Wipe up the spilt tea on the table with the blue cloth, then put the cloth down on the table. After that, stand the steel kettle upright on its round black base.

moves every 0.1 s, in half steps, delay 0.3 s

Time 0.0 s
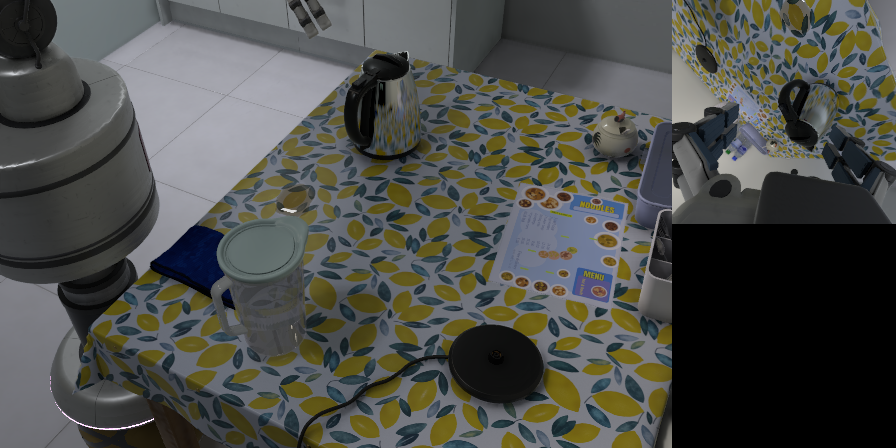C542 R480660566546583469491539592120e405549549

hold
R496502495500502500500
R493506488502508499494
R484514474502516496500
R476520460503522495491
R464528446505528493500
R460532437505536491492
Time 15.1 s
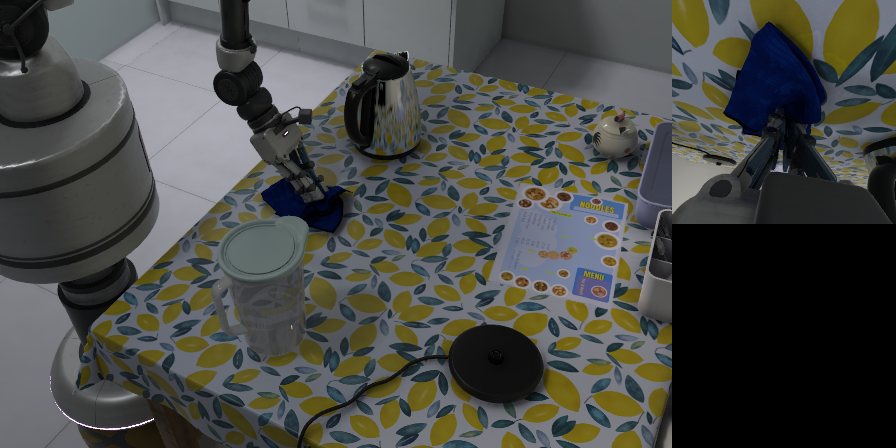C542 R472725524548584473550499587005e442589543

R436506475
R447506501500500503500
R468506531500496503500
R493506555500492503500
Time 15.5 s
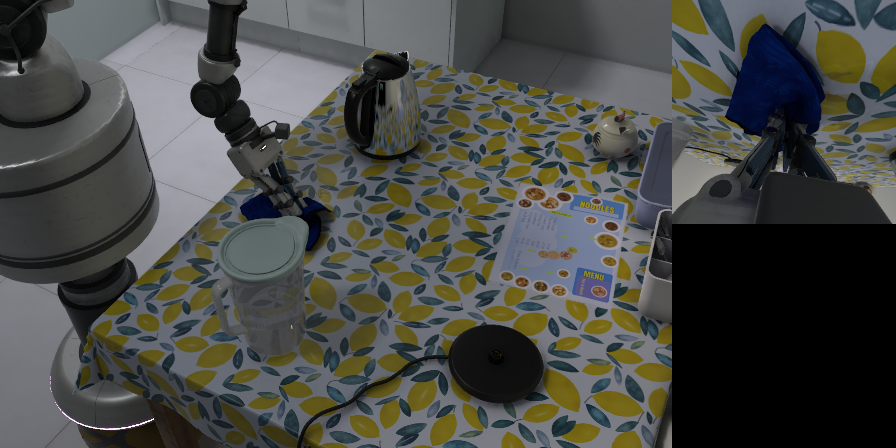C542 R461725514547583471554499584005e444590537

R513506570500488503500
R526506574501488502500
R532506575503488500500
R538506572503490500500
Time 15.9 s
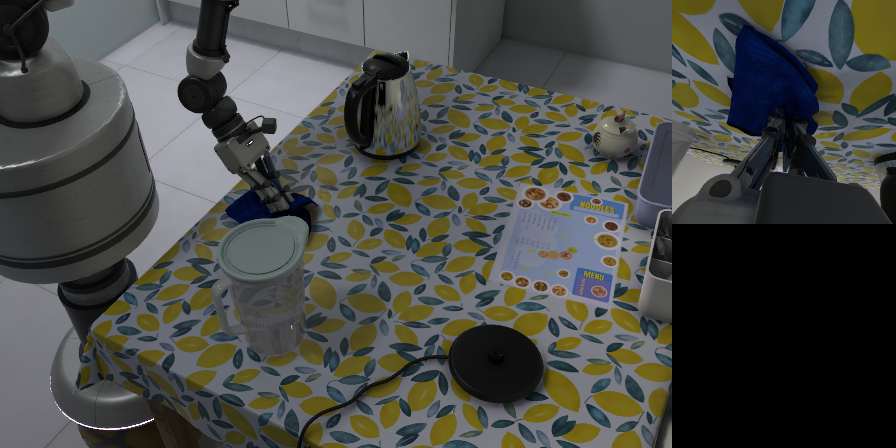C542 R457725521547583471551501586005e442591544

R541506570502490499500
R545506569503490497500
R548506559504492499500
R553506550
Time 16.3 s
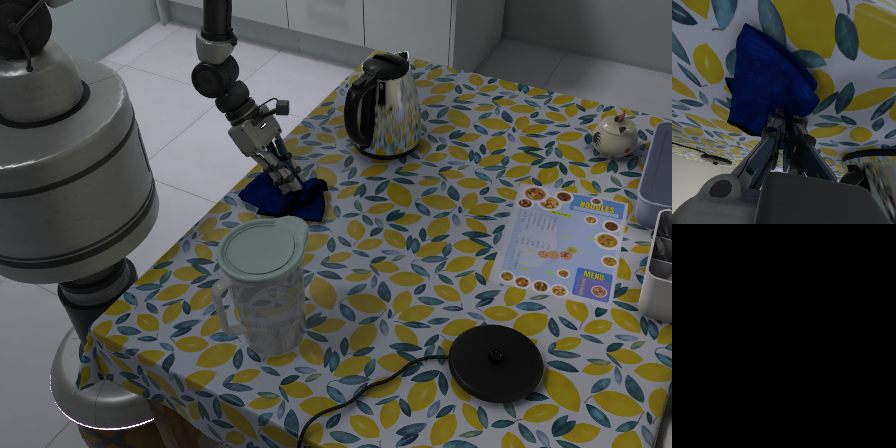C542 R463725535549584475544501590005e437590553

R546506525
R530506489502502499500
R509506454500506497500
R493508434500510497500
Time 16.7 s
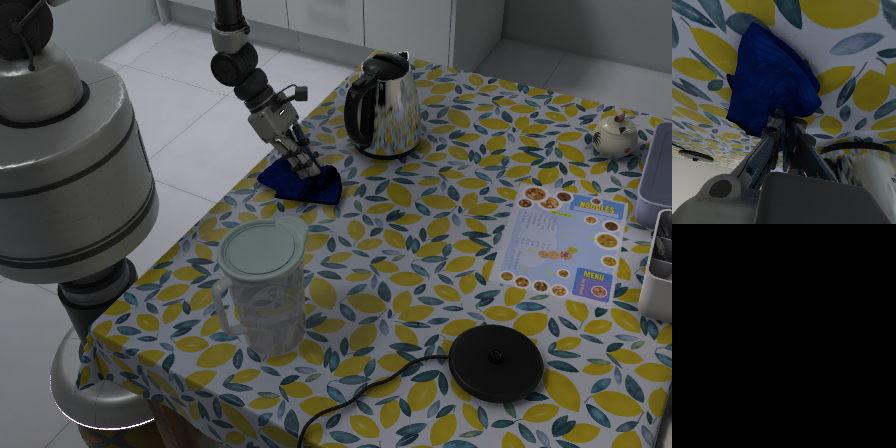C542 R472725546549584478540501592005e435589557

R477506426500510500500
R467506424500510500500
R464506426498512501500
R459506427498512501500
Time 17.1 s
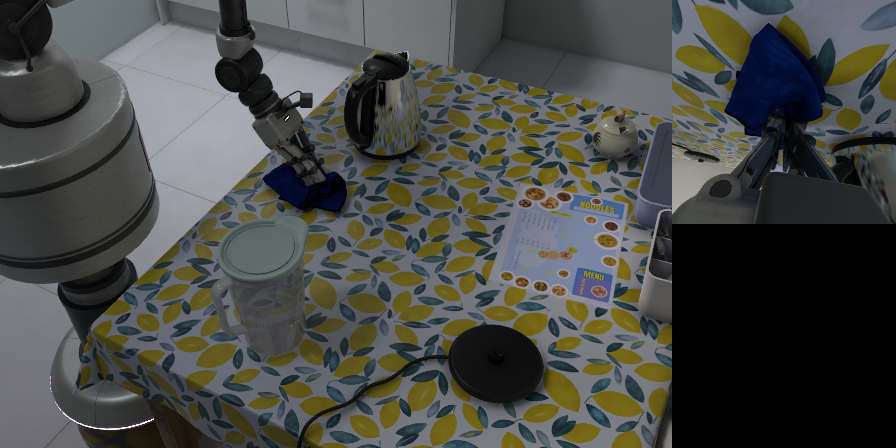C542 R473725537549584476544499590005e438589552

R456506430498512501500
R450506432498510501500
R449506443498510501500
R453506458498508501500
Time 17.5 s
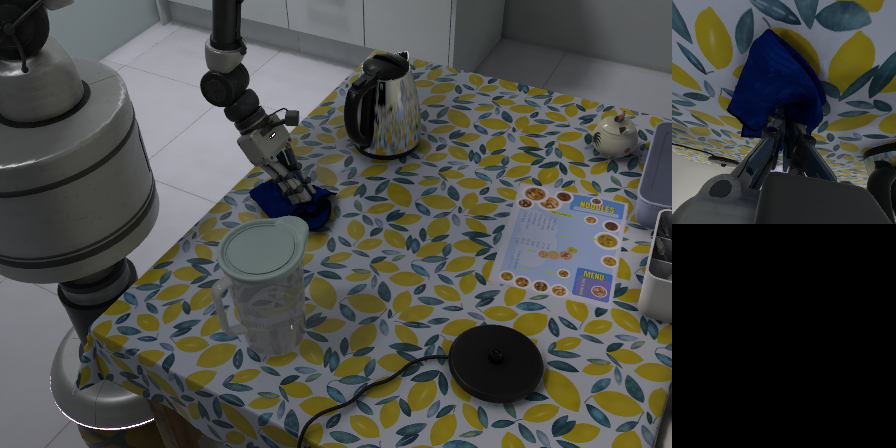C542 R466725523548584473550499587005e441589544

R465506472
hold
hold
hold
